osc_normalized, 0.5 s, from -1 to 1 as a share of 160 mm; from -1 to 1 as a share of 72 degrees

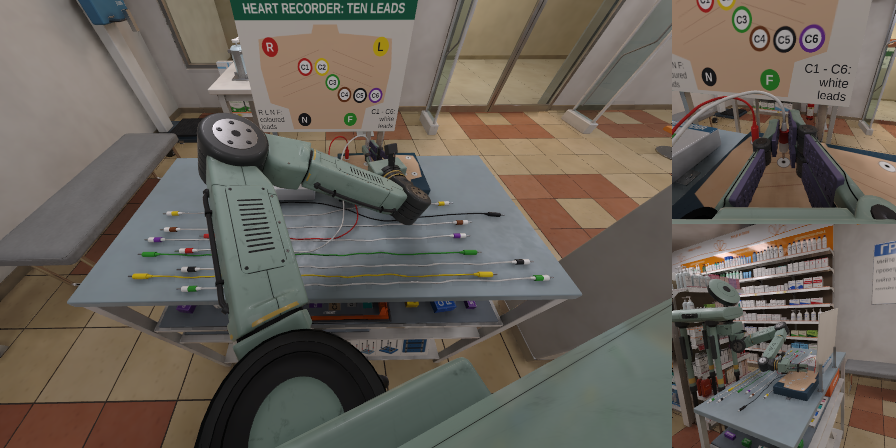R 745 -329 980, 99 -9 -4, -9 -100 2, 11. Base. Camera 228 -27 1344, 60 -23 -76, -36 -93 0

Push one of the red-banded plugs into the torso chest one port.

[0.000, 0.000, -0.065, 0.000, 0.000, 0.000, 1.00, 0.000, 0.000, 0.000]
